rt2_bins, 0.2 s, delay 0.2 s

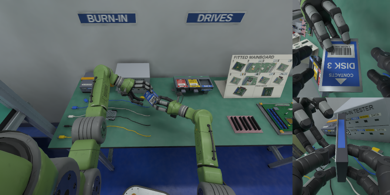R 568 50 1006, 41 89 -20, 75 -45 -48, 8, tips 19 -11 146, 18 13 146, -18 12 146, -18 -13 146. L 572 111 1030, 2 -86 -51, -26 49 -83, 82, tips 19 49 146, 18 -49 147, -18 -49 147, -18 49 147. Base. Camera 110 16 1573, 63 13 -76, 20 -98 0

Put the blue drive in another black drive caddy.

0 128 128 128 128 128 128 255 128 128 128 128 128 128 128 128 128 128 128 128 128 124 126 128 129 129 89 128 128 128 128 128 128 128 128 128 128 128 128 128 128 128
